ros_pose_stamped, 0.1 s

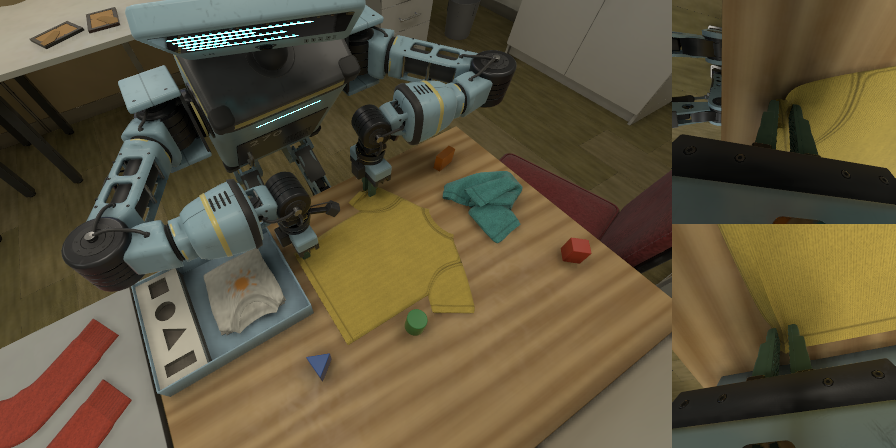R 413 -112 764, 0 0 -100, 100 -2 0, 12. L 342 125 764, 0 0 -100, 100 0 0, 14. Base. Camera 813 -212 1456, -51 24 -83, 52 85 -6
right_pose: {position: {x: 0.4133, y: -0.1123, z: 0.7642}, orientation: {x: -0.714, y: -0.700, z: -0.002, w: 0.001}}
right_gripper: {position: 0.0122}
left_pose: {position: {x: 0.3424, y: 0.1252, z: 0.7644}, orientation: {x: -0.706, y: -0.708, z: 0.000, w: 0.000}}
left_gripper: {position: 0.0141}
base: {forward: 0.0000, left: 0.0000, turn_left: 0.000}

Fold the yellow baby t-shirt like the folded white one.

right_pose: {position: {x: 0.4154, y: -0.1126, z: 0.7611}, orientation: {x: -0.714, y: -0.701, z: -0.002, w: 0.000}}
right_gripper: {position: 0.0102}
left_pose: {position: {x: 0.3453, y: 0.1252, z: 0.7619}, orientation: {x: -0.706, y: -0.708, z: -0.001, w: 0.001}}
left_gripper: {position: 0.0120}
base: {forward: -0.0001, left: 0.0002, turn_left: 0.000}
